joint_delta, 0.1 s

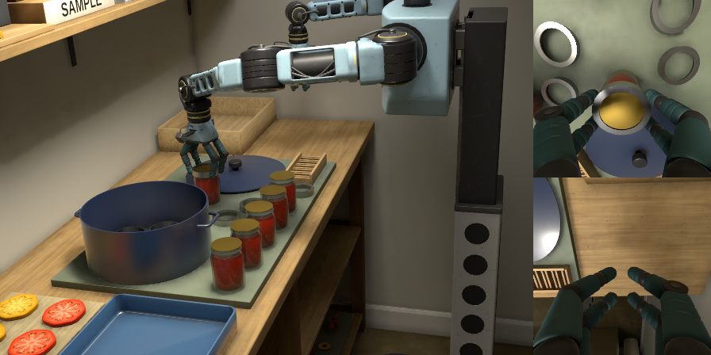R joints 98 77 -100 102 -89 87 -65, 447 -396 209, 0 0 -100, -1 -100 0, 13, tips 19 -14 131, 19 14 131, -19 14 131, -19 -14 131. L joints 88 14 -109 57 101 -73 -155, 575 98 113, -1 -2 -100, 96 -28 -1, 53, tips 20 33 130, 19 -36 131, -19 -35 131, -19 34 131. Torso joints 798. Base. Camera -148 1719 777, 30 -88 -37, -95 -30 -6

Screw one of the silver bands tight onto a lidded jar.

R501499501500500502501499t500500500m500499500r500500500 L505505499512495497508494t500501500i500498500m500498500r500502500 B500500500
